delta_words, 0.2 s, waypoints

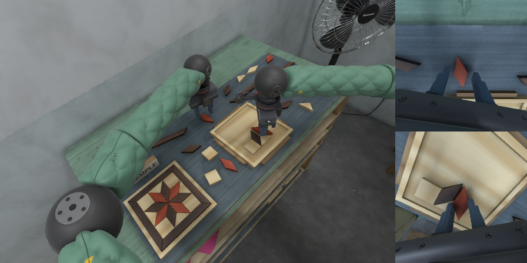R 148 606 455, 0 100 0, 6 0 100, 28. L -54 617 561, 0 100 0, 88 0 48, 45. Camera 668, -10 79 60, 99 13 0

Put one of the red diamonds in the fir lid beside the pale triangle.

R left 1 down 6 near 1 close 9 L down 8
